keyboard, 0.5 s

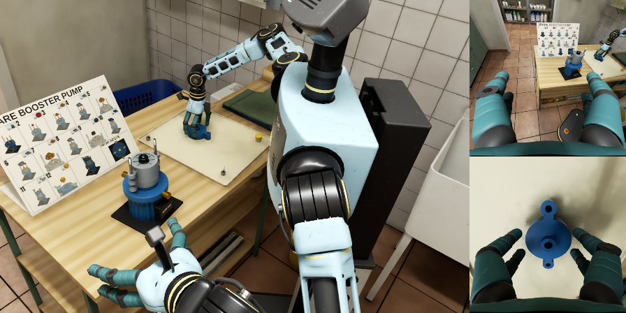R -83 849 1244, 0 100 0, 47 0 89, 75, tips 19 -46 131, 19 45 131, -19 46 131, -19 -46 131. L -104 487 357, -56 43 71, 76 -8 65, 112, tips 19 66 131, 19 -66 131, -19 -66 131, -19 66 131. Base. Camera 1670, 5 62 78, 100 -8 0

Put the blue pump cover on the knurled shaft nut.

R> f8
